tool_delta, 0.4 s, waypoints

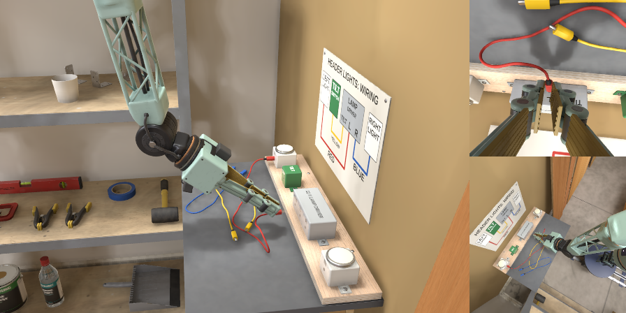R 87 610 916, 79 62 4, -4 -1 100, 11. Camera 689, 0 46 89, 100 0 0

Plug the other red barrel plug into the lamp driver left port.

R499503532508499505489
